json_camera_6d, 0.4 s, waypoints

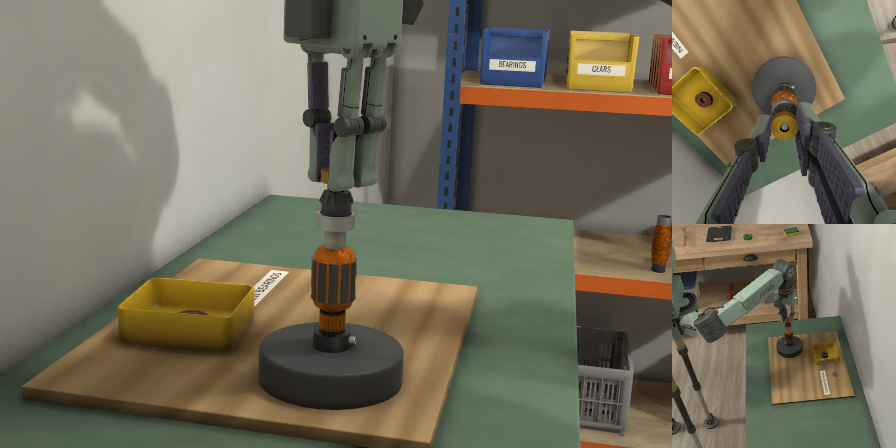R 1 -50 766, -4 97 24, 70 20 -69, 24. Camera 1160, 3 -97 -24
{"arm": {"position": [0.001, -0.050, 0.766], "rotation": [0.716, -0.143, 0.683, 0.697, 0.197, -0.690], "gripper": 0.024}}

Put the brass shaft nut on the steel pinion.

{"arm": {"position": [0.001, -0.049, 0.767], "rotation": [0.716, -0.144, 0.683, 0.697, 0.196, -0.690], "gripper": 0.035}}
